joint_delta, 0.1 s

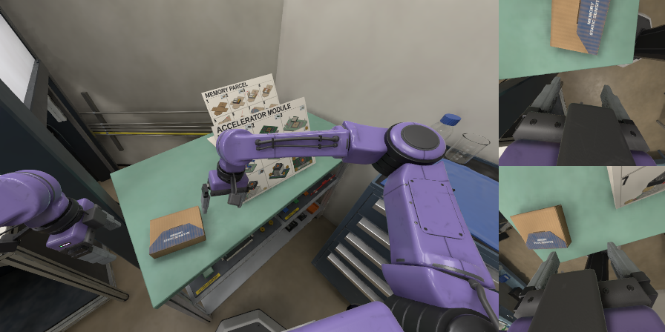R joints 110 33 79 109 -43 -84 90, 429 -11 984, -3 26 -97, 12 -96 -26, 94. L joints 152 77 37 128 -40 -100 -7, 390 278 984, 2 -14 -99, -99 -13 0, 79. Torso joints 708. Camera 129 -19 1427, 69 -17 -70, -24 -97 0

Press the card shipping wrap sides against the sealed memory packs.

R505507502507507495502501 L515512498507511480511515
